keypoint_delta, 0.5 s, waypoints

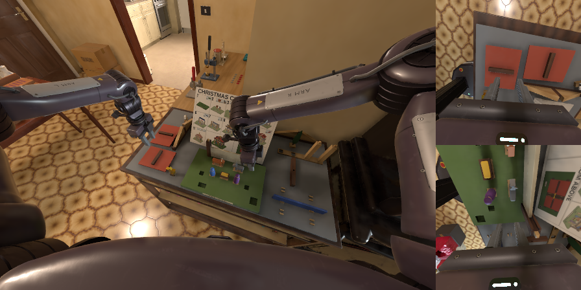R 142 525 301, 25 97 -8, 32 -1 95, 26. L -321 529 437, 0 100 0, 24 0 97, 36. Base. Head 4 52. Camera 673, 0 79 61, 100 0 0

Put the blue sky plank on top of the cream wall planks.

R665531393500500498500500498 L500500500500500500500500500 B500500500
